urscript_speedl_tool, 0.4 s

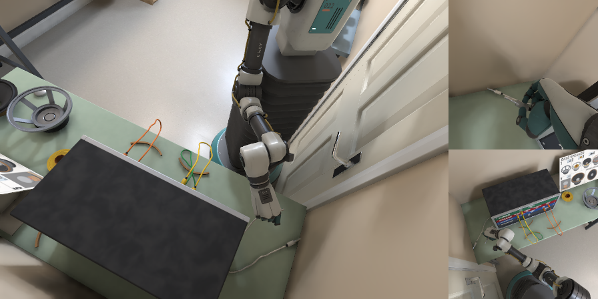R 238 706 140, 25 95 -17, 23 -22 -95, 0, tips 18 36 106, 19 58 108, 6 45 63, -10 43 56, -22 42 51. Base. Camera 1632, 11 88 46, 99 -12 0

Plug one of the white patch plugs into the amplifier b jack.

speedl(in_tool([0.001, -0.032, -0.205, -0.18, 0.28, 0.62]), a=5)
rq_move(255)
set_thumb([0.000, 0.000, 0.000])
set_index([0.000, 0.000, 0.000])
set_middle([0.000, 0.000, 0.000])
set_ring([0.000, 0.000, 0.000])
set_little([0.000, 0.000, 0.000])
set_base([0.000, 0.000, 0.000])
